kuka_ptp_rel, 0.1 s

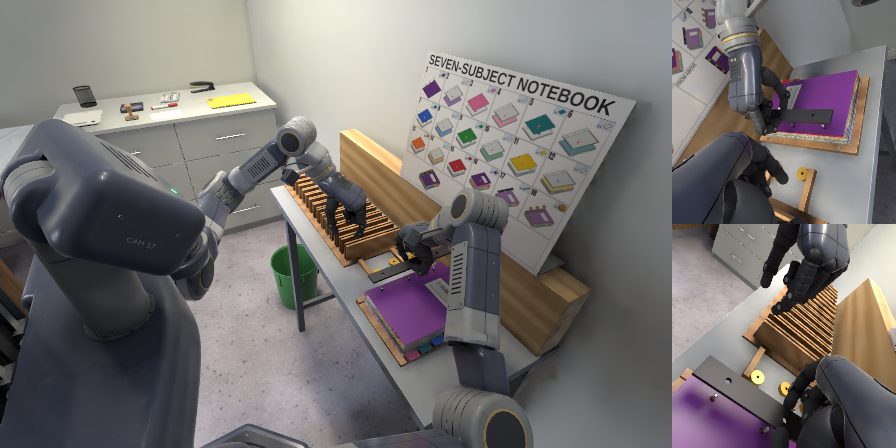R joints 3 87 -50 60 87 -91 -33, 523 75 84, 0 0 -100, 4 100 0, 10, tips 17 29 106, 18 64 108, 6 45 63, -10 43 56, -22 42 51. L joints 60 90 -49 102 101 -93 -1, 435 203 125, 0 0 -100, -68 73 0, 22, tips 15 -21 125, 15 -72 125, 6 -44 74, -10 -40 66, -22 -39 60. Torso joints 337. Base. Camera 133 -320 594, 37 71 -60, 88 -47 -1

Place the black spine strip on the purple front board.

R: PTP_REL {A1 0.08, A2 -0.24, A3 -0.04, A4 0.12, A5 -0.10, A6 0.10, A7 -0.09}
R: GRIP(0.0)
L: GRIP(22.0)
